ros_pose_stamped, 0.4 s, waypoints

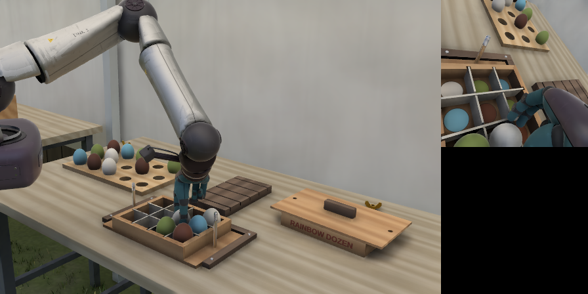R 445 -81 56, -7 1 -100, 24 97 0, 46, tips 15 16 124, 24 77 126, 6 77 125, -10 40 63, -22 39 57. Base. Camera 153 -1003 515, 37 88 -29, 93 -37 3
pose: {position: {x: 0.4446, y: -0.0813, z: 0.0556}, orientation: {x: -0.121, y: -0.992, z: -0.002, w: 0.033}}
gripper: {position: 0.0458}
thumb: {thumb_x: 0.0148, thumb_y: 0.0162, thumb_z: 0.1244}
index: {index_x: 0.0240, index_y: 0.0772, index_z: 0.1258}
middle: {middle_x: 0.0063, middle_y: 0.0768, middle_z: 0.1249}
ring: {ring_x: -0.0096, ring_y: 0.0402, ring_z: 0.0634}
little: {little_x: -0.0215, little_y: 0.0392, little_z: 0.0573}
base: {forward: 0.0000, left: 0.0000, turn_left: 0.000}

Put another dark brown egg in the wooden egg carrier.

pose: {position: {x: 0.4448, y: -0.0797, z: 0.0687}, orientation: {x: -0.121, y: -0.992, z: -0.002, w: 0.033}}
gripper: {position: 0.0452}
thumb: {thumb_x: 0.0148, thumb_y: 0.0167, thumb_z: 0.1244}
index: {index_x: 0.0240, index_y: 0.0779, index_z: 0.1258}
middle: {middle_x: 0.0062, middle_y: 0.0771, middle_z: 0.1249}
ring: {ring_x: -0.0096, ring_y: 0.0402, ring_z: 0.0654}
little: {little_x: -0.0215, little_y: 0.0392, little_z: 0.0591}
